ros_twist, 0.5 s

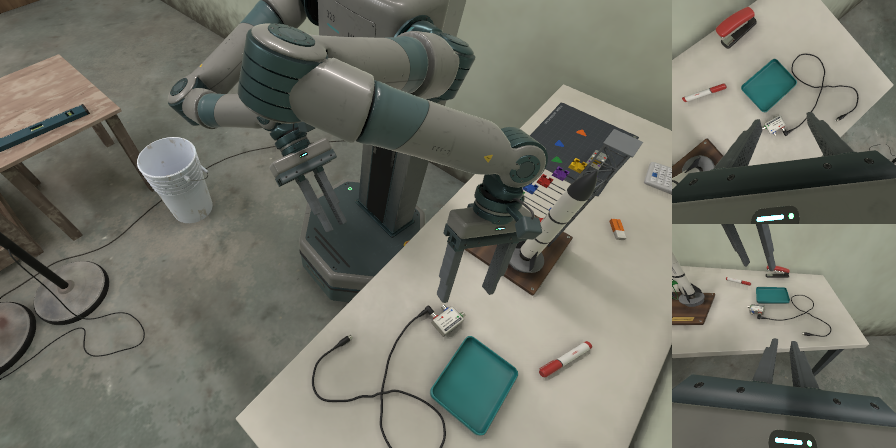R 404 305 971, 5 81 -59, 100 -6 0, 23. L 315 584 994, 26 25 -93, 90 -41 14, 84. Camera 681 664 1612, -35 -45 -82, -79 61 0

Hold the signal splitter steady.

right_twist: {linear: {x: -0.058, y: 0.129, z: -0.144}, angular: {x: -0.05, y: -0.01, z: 0.21}}
right_gripper: {position: 0.023}
left_twist: {linear: {x: -0.035, y: 0.011, z: -0.176}, angular: {x: -0.07, y: 0.21, z: 0.52}}
left_gripper: {position: 0.084}
